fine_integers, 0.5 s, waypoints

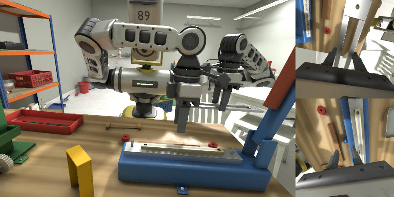R 395 112 112, 0 0 -100, 100 1 0, 36. L 249 281 126, 0 0 -100, -100 -1 0, 49. Base. Camera 742 23 295, -95 -1 -32, -3 100 7
39451,11191,11232,-22104,-22294,-73,3619,24896,28054,12609,22273,-22104,31,4941,0,0,0

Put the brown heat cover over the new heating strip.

35295,10622,7083,-22177,-22188,-43,3619,24877,28056,12682,22285,-22111,17,3937,-14,0,1
